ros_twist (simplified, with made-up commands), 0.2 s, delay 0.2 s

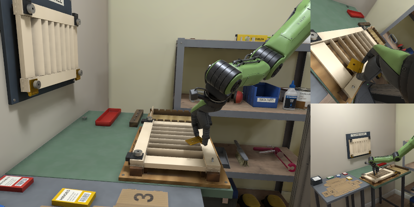R 424 -500 99, -2 9 -100, -79 -62 -4, 21, tips 15 21 124, 15 70 125, 6 45 63, -10 43 56. Base. Camera 1106 -366 364, -90 -38 -23, -40 92 4

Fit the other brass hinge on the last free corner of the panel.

twist: {linear: {x: -0.004, y: 0.099, z: -0.068}, angular: {x: -0.05, y: 0.15, z: -0.61}}
gripper: {position: 0.006}
thumb: {thumb_x: 0.000, thumb_y: 0.000, thumb_z: 0.000}
index: {index_x: 0.000, index_y: 0.000, index_z: 0.000}
middle: {middle_x: 0.000, middle_y: 0.000, middle_z: 0.000}
ring: {ring_x: 0.000, ring_y: 0.000, ring_z: 0.000}
cmd_vel: {linear: {x: 0.000, y: 0.000}, angular: {z: 0.00}}
